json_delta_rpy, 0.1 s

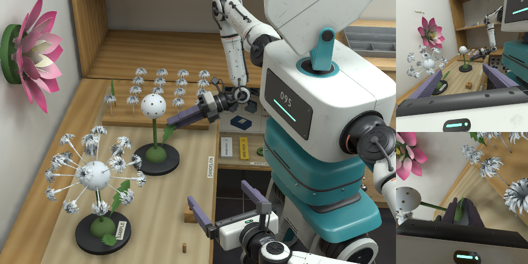R 251 -498 854, 92 -19 -36, -40 -30 -87, 30. L 360 79 1064, -1 -98 -17, -100 1 0, 128. Base. Camera 781 881 1924, -33 -73 -60, -91 41 1

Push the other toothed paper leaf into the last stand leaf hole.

{"right": {"position": {"x": -11.1, "y": 2.0, "z": 4.6}, "rotation": {"roll": -0.4, "pitch": -0.1, "yaw": -0.1}}}
